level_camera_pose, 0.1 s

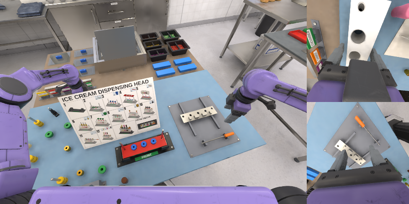R 346 515 297, 0 100 0, -30 0 -95, 67. L -426 649 483, 0 100 0, 29 0 -96, 82. Base. Head 0 55. Camera 692, 0 82 58, 100 0 0
R586629324500600500470500405067 L393662371500600500529500404082 B500500500 E500500

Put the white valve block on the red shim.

L393662371499600500529500404042 E500499
